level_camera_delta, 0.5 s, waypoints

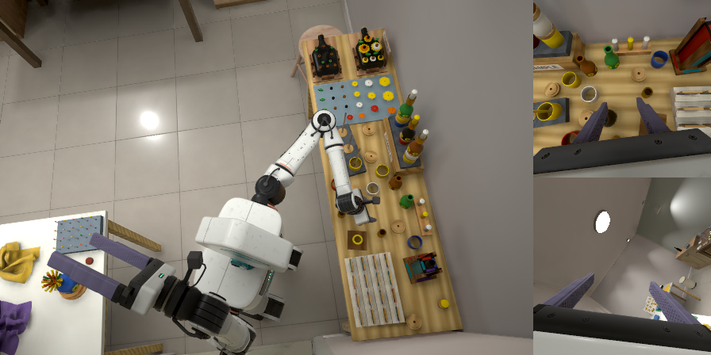R -404 671 114, -88 -24 42, -6 91 41, 128. L 255 1573 402, 43 90 11, 23 1 -97, 66. Base. Camera 1694, -10 94 33, 99 10 0

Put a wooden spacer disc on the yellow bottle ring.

R500500500 L570501309500544494501 B500500500
